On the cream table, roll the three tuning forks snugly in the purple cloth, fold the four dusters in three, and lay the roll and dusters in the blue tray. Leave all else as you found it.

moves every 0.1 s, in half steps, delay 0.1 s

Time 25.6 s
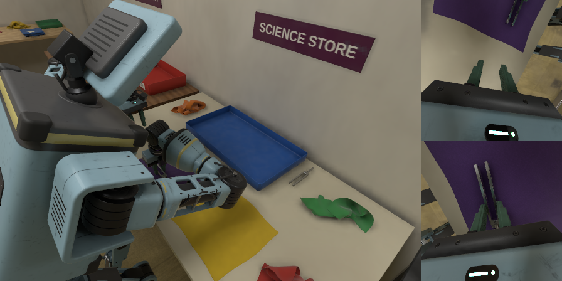C538 R450677421492599511580500560022e512637367 L423652465518597482430500429036e340602500

R500500500
hold
hold
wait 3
R499500498500500500515
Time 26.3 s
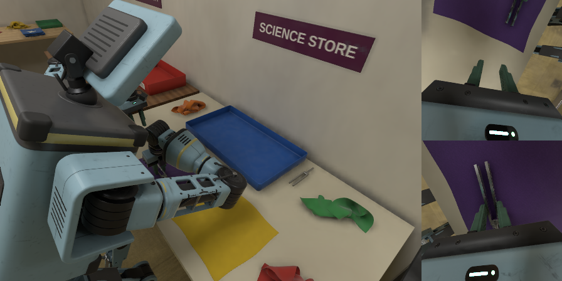C538 R450677421492599511580500560022e512637367 L423653465518597482430500429036e340602500

hold
hold
hold
hold
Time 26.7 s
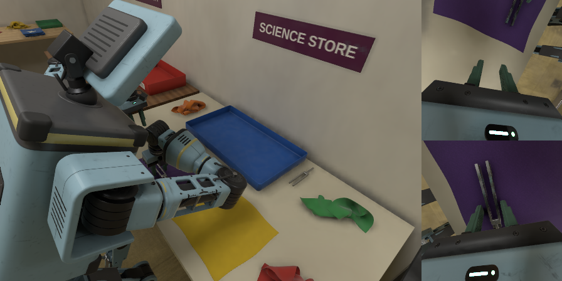C538 R449677421492599511580500560037e512637367 L423652465518597482430500429036e340602500

hold
R502486499
R504470499
R504458500
R504454499
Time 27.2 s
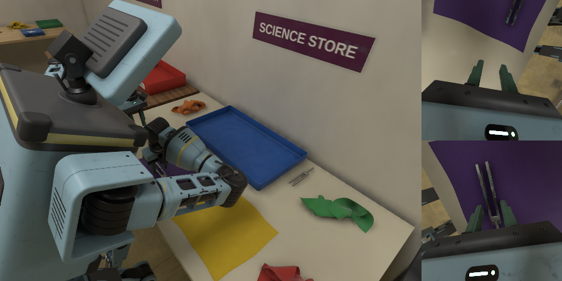C538 R450671421492599512580500560037e513635368 L423652465518597482430500429036e340602500

R504458499
R502468499
R502484499
R500494500
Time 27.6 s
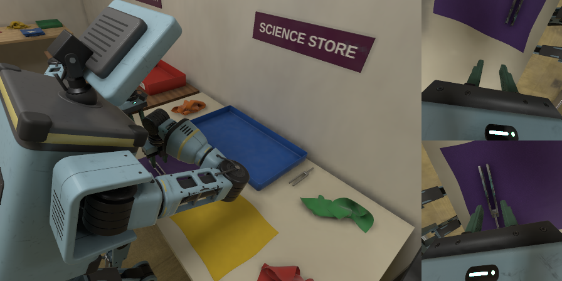C538 R451665420492599511580500560037e514631369 L423653465518597482430500429036e340602500

hold
hold
R520488490500504500500
R542474480501508502500e531480464
R560466473503510501500e548454447
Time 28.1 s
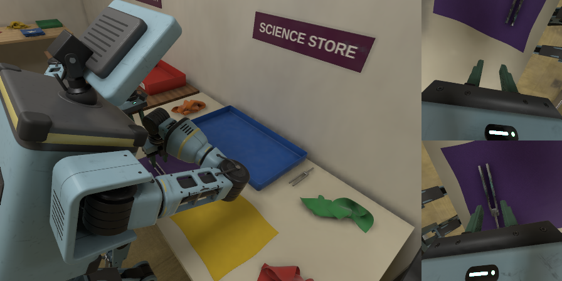C538 R453663419492599512581500558037e517630366 L422653465518597482430500429036e340602500

R568462470503514501500e550452436
R576460469503516503500e542464426
R580462469503518503500
R585468470503520503500
